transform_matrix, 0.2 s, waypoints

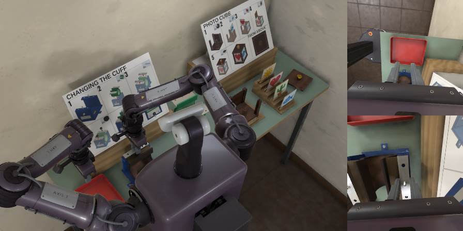R 489 -77 130, 0 0 -100, 100 5 0, 22. L 398 191 285, 0 0 -100, 100 5 0, 26. Base. Camera -400 411 1572, 50 -39 -77, -59 -80 2
right matrix: -0.047 0.999 0.001 0.489 0.999 0.047 -0.003 -0.077 -0.003 0.001 -1.000 0.130; gripper: 0.022
left matrix: -0.050 0.999 0.002 0.398 0.999 0.050 0.001 0.191 0.001 0.002 -1.000 0.285; gripper: 0.026
base: 0.000 0.000 0.000

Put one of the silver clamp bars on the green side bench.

right matrix: -0.050 0.999 0.000 0.488 0.999 0.050 -0.002 -0.079 -0.002 0.000 -1.000 0.163; gripper: 0.013
left matrix: -0.050 0.999 0.002 0.398 0.999 0.050 0.002 0.192 0.002 0.002 -1.000 0.285
